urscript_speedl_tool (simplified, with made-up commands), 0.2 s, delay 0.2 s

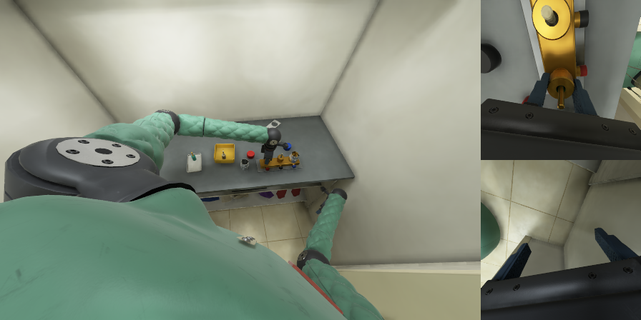R 569 1100 352, 0 100 0, 78 0 62, 110. L 162 813 554, 0 100 0, -22 0 -98, 39. Base. Head 34 55. Camera 1677, 0 83 56, 100 0 0

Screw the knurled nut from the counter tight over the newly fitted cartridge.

right: speedl(in_tool([0.000, 0.000, 0.000, 0.00, 0.00, 0.00]), a=5)
right: rq_move(0)
left: speedl(in_tool([0.001, 0.003, 0.000, 0.00, 0.01, 0.31]), a=5)
left: rq_move(254)
set_base([0.000, 0.000, 0.00])
set_head([0.00, 0.00])
